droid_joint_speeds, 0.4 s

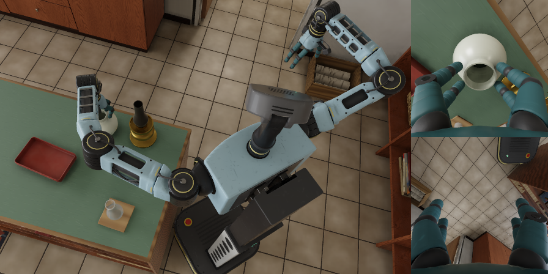R joints 31 118 -18 109 -62 96 99, 335 -460 348, 0 0 -100, 0 100 0, 112, tips 19 -66 131, 19 66 131, -19 66 131, -19 -66 131. L joints 91 42 -106 60 -82 77 -72, 587 335 120, 0 0 -100, 0 -100 0, 52, tips 18 34 131, 19 -34 131, -19 -34 131, -19 34 131. Torso joints 769. Base. Camera -159 397 1287, 35 -31 -89, -51 -86 10

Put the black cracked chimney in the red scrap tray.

[0.00, 0.00, 0.00, 0.00, 0.00, 0.00, 0.00, 0.00, 0.000, 0.000, 0.000, 0.000, 0.000, 0.000, 0.000, 0.000, 0.000, 0.000, 0.000, 0.000, 0.27, 0.07, 0.07, 0.13, 0.02, 0.31, 0.06, 0.53, 0.000, 0.000, 0.000, 0.000, 0.000, 0.000, 0.000, 0.000, 0.000, 0.000, 0.000, 0.000, 0.000, 0.000, 0.000, 0.000]
